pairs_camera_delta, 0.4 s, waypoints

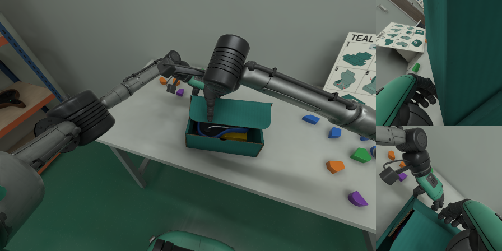R 68 -61 455, 4 58 81, 19 -80 57, 83, tips 14 -2 124, 21 96 126, 4 96 125, -13 97 122, -27 98 106. L 79 -105 669, 23 50 83, -96 -3 28, 56, tips 15 -12 124, 21 -82 125, 4 -82 125, -13 -83 122, -28 -85 109. Base. Head 13 43. Camera 510, -3 -64 -77

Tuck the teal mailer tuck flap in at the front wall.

R: position x=+1 y=+22 z=+26 rotation rx=+10.7 ry=+1.6 rz=-1.6 grip=+1 thumb thumb_x=+1 thumb_y=+0 thumb_z=+0 index index_x=+0 index_y=+0 index_z=+0 middle middle_x=+0 middle_y=+0 middle_z=+0 ring ring_x=+0 ring_y=+0 ring_z=+0 little little_x=+0 little_y=-1 little_z=+0 | L: position x=+0 y=+0 z=+0 grip=-1 thumb thumb_x=+0 thumb_y=+0 thumb_z=+0 index index_x=+0 index_y=+0 index_z=+0 middle middle_x=+0 middle_y=-1 middle_z=+0 ring ring_x=+0 ring_y=+0 ring_z=+0 little little_x=+0 little_y=+0 little_z=+0 | base forward=+0 left=+0 turn_left=+0.0
